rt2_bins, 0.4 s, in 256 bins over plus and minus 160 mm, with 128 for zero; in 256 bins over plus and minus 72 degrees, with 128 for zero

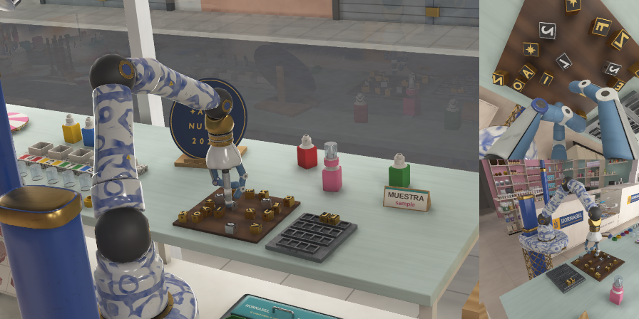R 529 4 65, 0 -1 -100, -1 -100 1, 39, tips 0 28 103, 23 13 146, -23 13 147. Base. Camera -1085 -830 938, 83 41 -39, 41 -91 -9

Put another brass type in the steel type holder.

0 125 152 122 129 128 130 186 128 128 128 128 128 128 128 128 128 128 128 128
